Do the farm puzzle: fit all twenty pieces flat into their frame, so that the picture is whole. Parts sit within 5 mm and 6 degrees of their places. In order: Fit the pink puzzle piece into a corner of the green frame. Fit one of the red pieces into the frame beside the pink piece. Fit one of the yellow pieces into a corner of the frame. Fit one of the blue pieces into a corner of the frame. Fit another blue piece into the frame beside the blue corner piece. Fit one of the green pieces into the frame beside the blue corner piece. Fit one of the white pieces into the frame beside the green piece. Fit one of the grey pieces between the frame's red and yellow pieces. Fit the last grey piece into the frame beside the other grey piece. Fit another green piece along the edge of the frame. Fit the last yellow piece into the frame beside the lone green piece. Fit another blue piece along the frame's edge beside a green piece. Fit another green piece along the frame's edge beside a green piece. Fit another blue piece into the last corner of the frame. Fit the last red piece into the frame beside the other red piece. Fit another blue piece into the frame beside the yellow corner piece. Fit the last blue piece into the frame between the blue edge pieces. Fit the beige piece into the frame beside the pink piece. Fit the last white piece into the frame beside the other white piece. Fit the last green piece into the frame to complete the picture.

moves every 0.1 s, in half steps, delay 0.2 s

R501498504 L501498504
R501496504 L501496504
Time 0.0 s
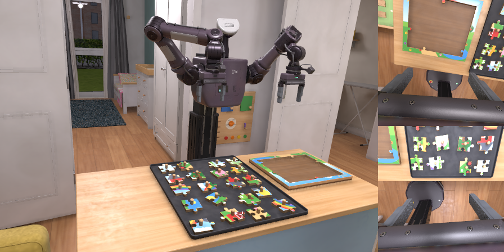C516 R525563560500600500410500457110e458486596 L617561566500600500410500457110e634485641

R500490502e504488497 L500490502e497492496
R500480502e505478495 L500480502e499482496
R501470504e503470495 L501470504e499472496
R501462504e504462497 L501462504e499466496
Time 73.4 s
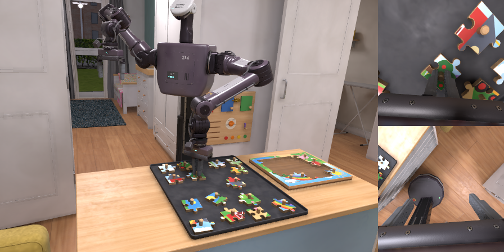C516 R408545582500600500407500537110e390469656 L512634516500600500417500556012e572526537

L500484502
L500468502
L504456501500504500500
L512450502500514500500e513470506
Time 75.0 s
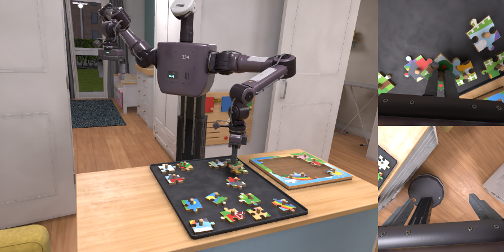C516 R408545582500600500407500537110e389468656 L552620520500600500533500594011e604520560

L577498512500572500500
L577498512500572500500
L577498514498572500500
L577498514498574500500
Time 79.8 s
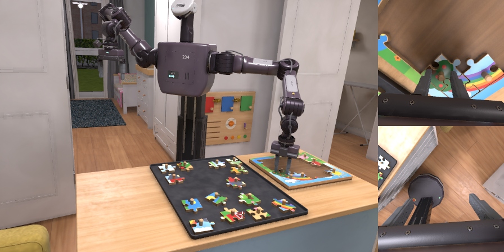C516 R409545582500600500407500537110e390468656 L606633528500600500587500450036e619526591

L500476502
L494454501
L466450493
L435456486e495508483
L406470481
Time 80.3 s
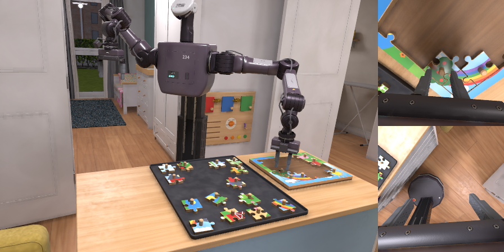C516 R409545582500600500407500537110e390468656 L605626528500600500587500450036e619526593

L387484478
L377494482
L376496486
L377498490
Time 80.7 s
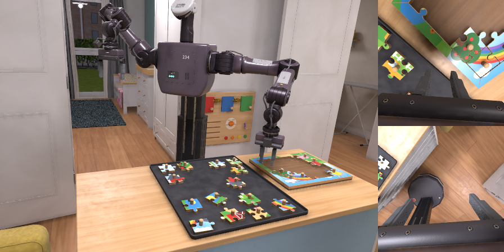C516 R408545582500600500407500537110e390468656 L583621523500600500587500450036e617526585

L377498494
L376498498
L376498500
L375498503
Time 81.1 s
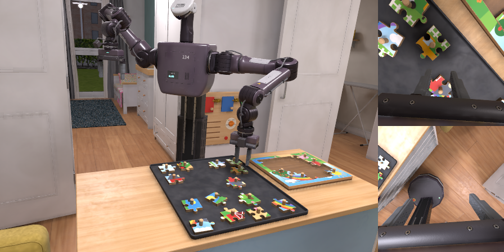C516 R409545582500600500407500537110e390468656 L556621521500600500587500450036e609523567

L376498508e416494421
L378498512e411496428
L379498514e406500436
L377498518e399504442
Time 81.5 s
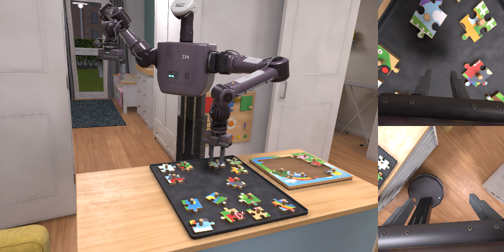C516 R408545582500600500407500537110e390468656 L528621521500600500587500450036e593523549

L378496522
L381500528
L385504529
L401512527
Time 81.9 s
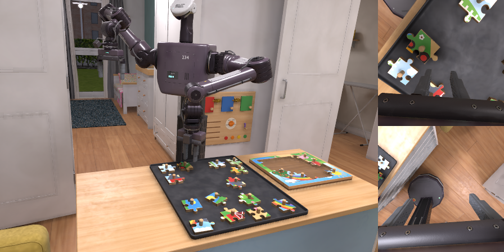C516 R408545582500600500407500537110e390469656 L501621525500600500587500450036e571523537

L423520523
L452524516
L475524508
L492514503
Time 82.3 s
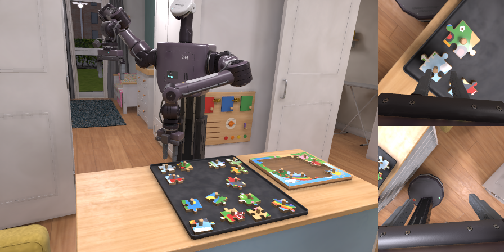C516 R408545582500600500407500537110e390468656 L481625531500600501587500450036e550527533

hold
hold
hold
hold
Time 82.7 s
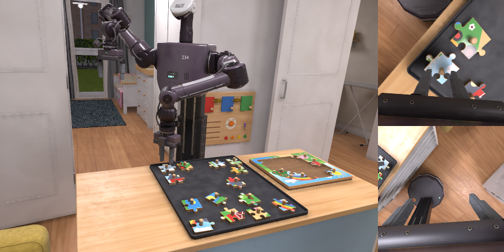C516 R408545582500600500407500537110e390469656 L478627531500600500587500450036e546529533

hold
L504500501
L506500501
hold
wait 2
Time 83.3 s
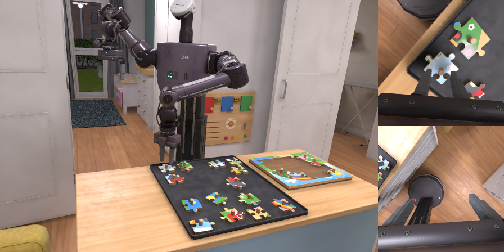C516 R408545582500600500407500537110e390469656 L479627531500600500587500450036e547529533

L500514498
L500528498500500498464
L502528500
L502520502
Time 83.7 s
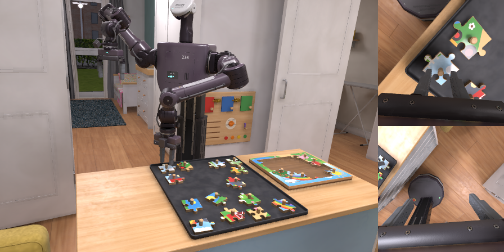C516 R408545582500600500407500537110e390469656 L479630531500600500587500450036e547530533

L502510502
hold
hold
hold
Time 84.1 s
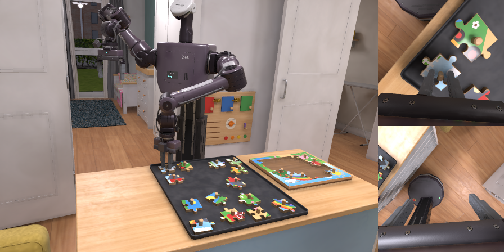C516 R408545582500600500407500537110e390469656 L479634531501600500587499450018e545532533

hold
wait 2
L502476502e500484498
L504454499e508468497
L523442492e532466499
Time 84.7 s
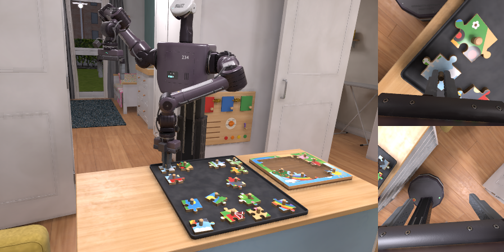C516 R408545582500600500407500537110e390469656 L479633531501600500587499450011e545532533

L550444486e553472501
L585458474e580474507
L612478467e600480516
L624492467e607486525
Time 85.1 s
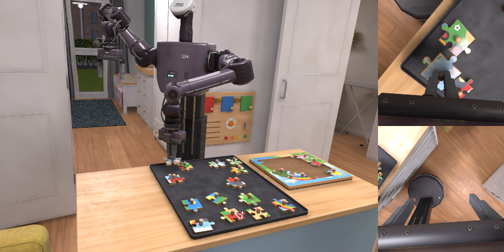C516 R408545582500600500407500537110e389468656 L486621528500600500587500450011e552526533

L625498471500502500500
L626498477
L627498483
L626498487500500500500
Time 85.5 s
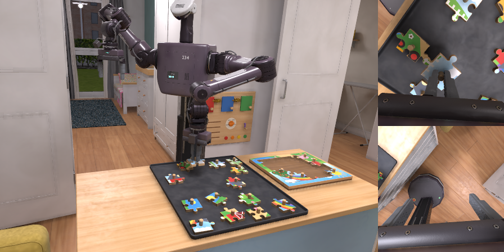C516 R408545582500600500407500537110e390469656 L513620521500600500586500449011e576522539

L626498491
L627500497
L626500501
L627498505
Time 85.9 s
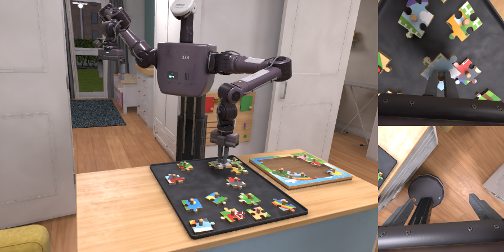C516 R408545582500600500407500537110e390469656 L538619518500600500586500449011e597522553

L625498510500502500500
L624498516
L625498520
L624498526e527510577
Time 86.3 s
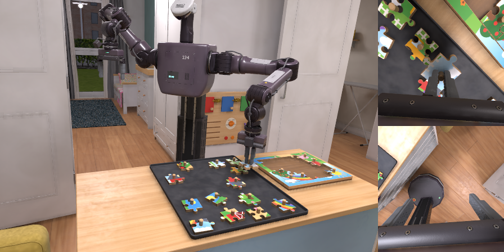C516 R409545582500600500407500537110e390469656 L570620519499600500586501448011e611524571

L623500530e523514575
L619500535
L616500540500502498500
L601504536e508492545
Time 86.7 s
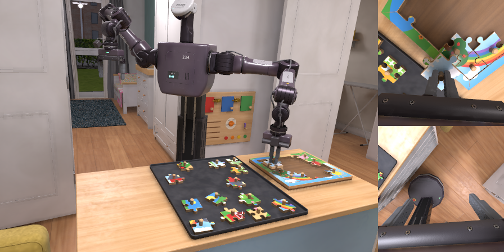C516 R409545582500600500407500537110e390468656 L597620525499600500586501448011e619526589

L580510531e505488528
L552514522e502494512
L531516515
L513508508
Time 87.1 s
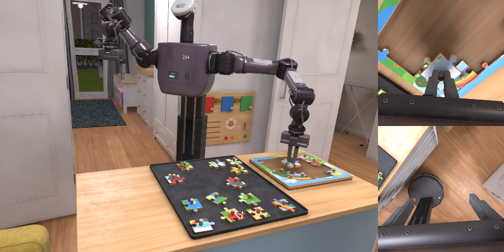C516 R409545582500600500407500537110e390468656 L618622532500600500585500448011e620526600

hold
L498498502
hold
hold
hold
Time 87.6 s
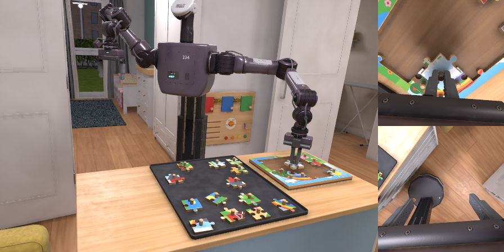C516 R409545582500600500407500537110e390468656 L621624533500600500585500448011e621526601

L496498503
L494498503
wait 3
L500500502
L500504502
L498508502
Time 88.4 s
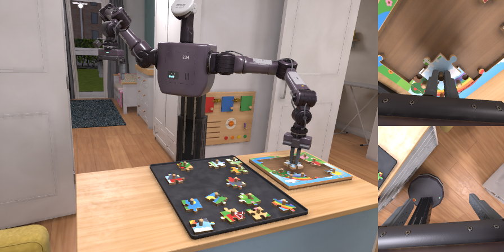C516 R409545582500600500407500537110e390468656 L620624533500600500585500448011e621526601

L498508502
L499508504
L498508502
L498510502
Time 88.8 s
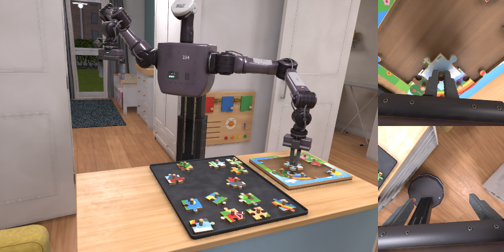C516 R409545582500600500407500537110e390468656 L620626533500600500585500448011e621525601

L500510502500502500500
L500508502
L500508502
L499508504
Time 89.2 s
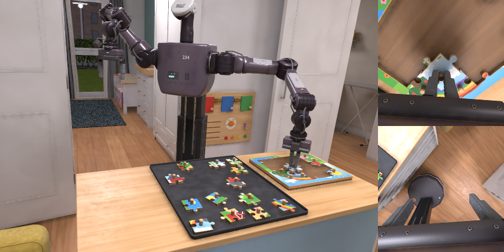C516 R409545582500600500407500537110e390468656 L620628533500600500585500447011e620525599

L498508502
L498510502
L498510502
L498508502
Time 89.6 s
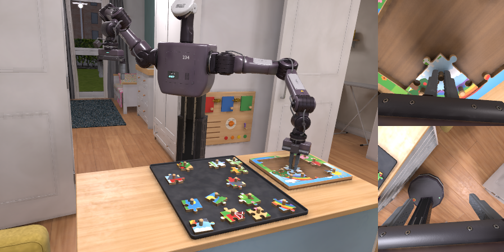C516 R409545582500600500407500537110e390468656 L621631533500600500585500447011e620525598

hold
hold
hold
L500500502500500500525
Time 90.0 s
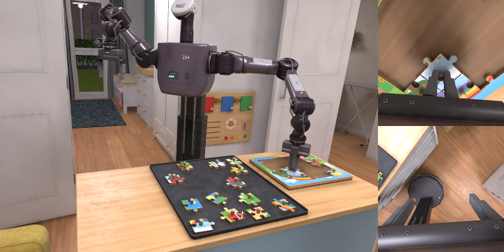C516 R408545582500600500407500537110e390468656 L620632533500600500585500447011e620525597

L500498502
hold
hold
hold
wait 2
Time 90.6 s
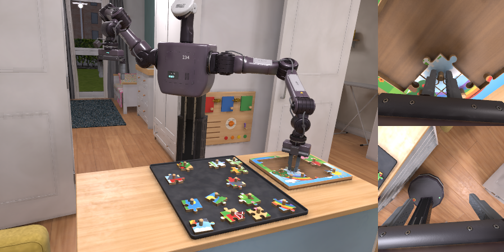C516 R409545582500600500407500537110e390468656 L621632533500600500585500447025e620525597

hold
L498474502
L492454501e502504522
L463450496
